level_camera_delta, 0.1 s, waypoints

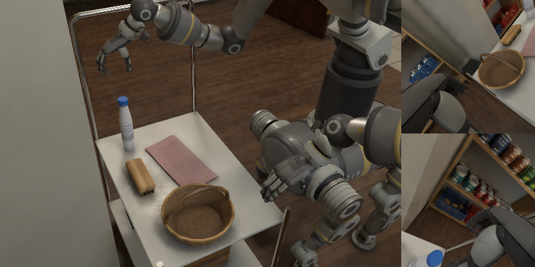R -246 599 1013, 0 100 -1, -97 0 -23, 60, tips 13 3 105, 18 76 106, 3 76 105, -10 76 102, -22 75 92. L 211 689 619, 0 100 0, 98 0 22, 81, tips 13 10 103, 18 -89 104, 3 -90 105, -11 -90 102, -24 -88 86. Camera 1366, 1 64 77, 100 -2 0

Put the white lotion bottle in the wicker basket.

R499525501500500500499t500500500i500500500m500500500r500500500l499503499 L500500500500499500500
